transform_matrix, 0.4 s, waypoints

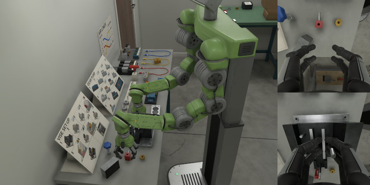R 409 -48 83, 0 0 -100, -97 26 0, 4, tips 18 -10 146, 18 10 146, -18 10 146, -18 -10 147. L 503 235 134, 0 0 -100, -97 26 0, 43, tips 18 30 147, 18 -30 147, -18 -30 147, -18 30 147. Base. Camera 448 1146 1196, -3 -81 -59, -99 9 -7
right matrix: -0.260 -0.966 -0.003 0.409 -0.966 0.260 -0.004 -0.048 0.004 0.002 -1.000 0.083; gripper: 0.004; thumb: 0.018 -0.010 0.146; index: 0.018 0.010 0.146; middle: -0.018 0.010 0.146; ring: -0.018 -0.010 0.147
left matrix: -0.258 -0.966 0.001 0.503 -0.966 0.258 0.001 0.235 -0.001 0.000 -1.000 0.134; gripper: 0.043; thumb: 0.018 0.030 0.147; index: 0.018 -0.030 0.147; middle: -0.018 -0.030 0.147; ring: -0.018 0.030 0.147
base: 0.000 0.000 0.000

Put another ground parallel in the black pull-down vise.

right matrix: -0.259 -0.966 -0.003 0.409 -0.966 0.259 -0.004 -0.048 0.005 0.002 -1.000 0.083; gripper: 0.006; thumb: 0.018 -0.011 0.146; index: 0.018 0.011 0.147; middle: -0.018 0.011 0.147; ring: -0.018 -0.010 0.148
left matrix: -0.258 -0.966 0.001 0.503 -0.966 0.258 0.003 0.235 -0.003 0.000 -1.000 0.133
